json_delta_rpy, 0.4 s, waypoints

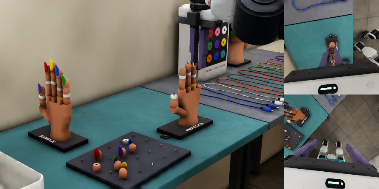R 370 45 348, 0 0 -100, -1 -100 0, 128. L 520 330 195, 0 0 -100, -61 -79 0, 18. Camera -824 390 553, 94 8 -32, 8 -100 0

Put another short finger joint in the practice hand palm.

{"left": {"position": {"x": 0.0, "y": 0.0, "z": -30.2}, "rotation": {"roll": -0.1, "pitch": -0.2, "yaw": 0.0}, "grip": 0.00}}
